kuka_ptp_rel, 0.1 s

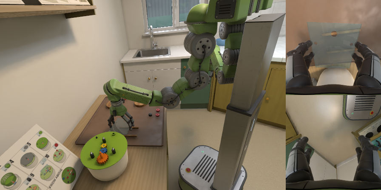R joints 48 -33 41 110 108 162 -30, 251 -384 35, 0 0 -100, 0 100 0, 126, tips 18 -74 147, 18 74 147, -18 74 147, -18 -74 147. L joints 49 1 42 73 113 156 93, 368 525 63, 0 0 -100, -87 -48 0, 110, tips 18 64 147, 18 -63 147, -18 -63 148, -18 63 147. Torso joints 743. Base. Camera -267 874 647, 66 -57 -49, -69 -71 -12

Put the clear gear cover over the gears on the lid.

L: PTP_REL {A1 0.24, A2 -0.03, A3 4.69, A4 -4.37, A5 -0.93, A6 1.08, A7 -8.40}
L: GRIP(95.5)
